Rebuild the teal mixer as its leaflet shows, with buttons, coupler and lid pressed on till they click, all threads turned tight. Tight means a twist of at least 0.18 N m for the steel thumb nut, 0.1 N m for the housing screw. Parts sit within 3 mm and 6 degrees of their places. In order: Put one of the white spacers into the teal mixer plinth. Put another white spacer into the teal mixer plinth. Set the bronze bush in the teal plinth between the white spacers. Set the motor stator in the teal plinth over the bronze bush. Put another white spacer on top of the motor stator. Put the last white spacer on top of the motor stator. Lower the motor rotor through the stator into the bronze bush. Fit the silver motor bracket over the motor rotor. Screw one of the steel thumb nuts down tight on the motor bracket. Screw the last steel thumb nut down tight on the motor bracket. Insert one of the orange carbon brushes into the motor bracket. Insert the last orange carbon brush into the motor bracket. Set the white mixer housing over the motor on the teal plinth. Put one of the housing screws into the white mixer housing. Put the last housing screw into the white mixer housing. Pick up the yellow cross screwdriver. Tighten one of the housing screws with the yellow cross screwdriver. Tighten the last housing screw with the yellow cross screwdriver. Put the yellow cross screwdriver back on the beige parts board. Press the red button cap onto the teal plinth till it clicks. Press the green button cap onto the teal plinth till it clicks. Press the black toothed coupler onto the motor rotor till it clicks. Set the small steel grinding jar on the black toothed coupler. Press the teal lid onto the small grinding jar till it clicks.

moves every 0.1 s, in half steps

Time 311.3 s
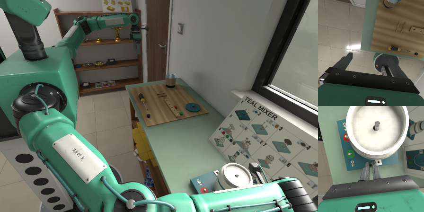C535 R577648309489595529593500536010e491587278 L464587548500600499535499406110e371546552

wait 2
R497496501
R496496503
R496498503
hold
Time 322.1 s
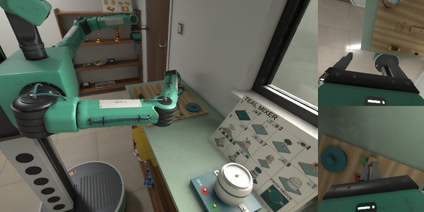C535 R537649450525595480437500422010e508592369 L463587548500600499535499406110e371546552

R503482481502502501500
R508468462502506501500
R517474430500510500500e516486445
R524488402500512500500e519490422
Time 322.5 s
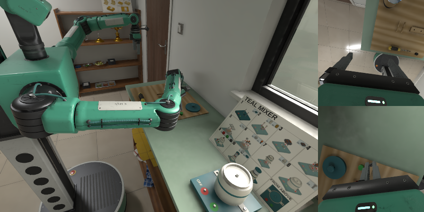C535 R539644439523595479433500426010e510590361 L463587548500600499535499406110e371546552

R527494391500514500500e516496414
R527494391499516502500e510500413
R527494393499516502500e504502415
R527494393498514499500e500502415
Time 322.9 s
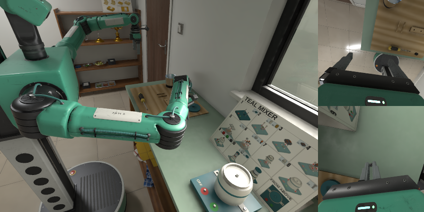C535 R545643416520595477425500434010e512589340 L463587548500600499535499406110e371546552

R526494390498516499500e497494416
R526494390500516500500
R527494391500514500500
R527496391499514502500
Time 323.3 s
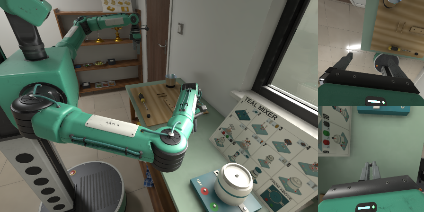C535 R551643392518595474418500443010e510588320 L463587548500600499535499406110e371546552

R527494393500516500500e483492427
R527494393498516499500
R527494391498516499500
R525496392500514500500
